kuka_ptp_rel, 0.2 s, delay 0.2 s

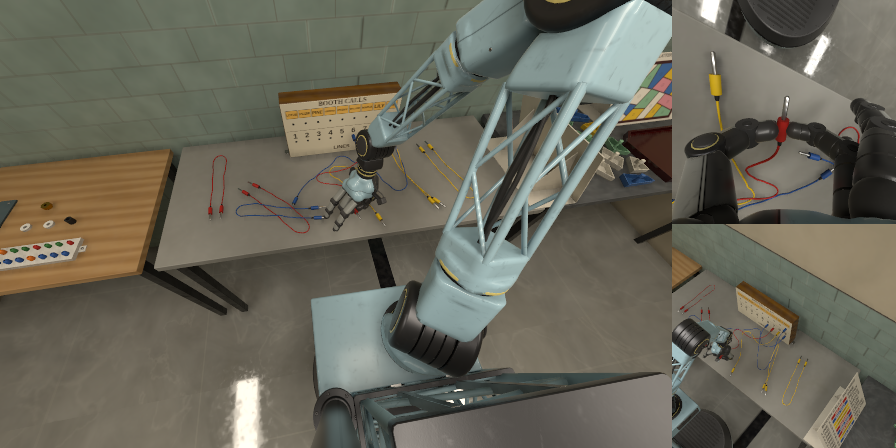R joints 33 25 40 134 -12 32 -99, 489 58 70, -9 16 -98, -40 90 18, 8, tips 0 -19 157, 30 95 176, 0 13 160, -30 95 176. Torso joints 495. Base. Camera 8 193 781, 52 -8 -85, -14 -99 0

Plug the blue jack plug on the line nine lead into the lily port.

PTP_REL {A1 -1.93, A2 1.97, A3 -2.13, A4 0.19, A5 -1.97, A6 -2.18, A7 1.11}
GRIP(0.0)
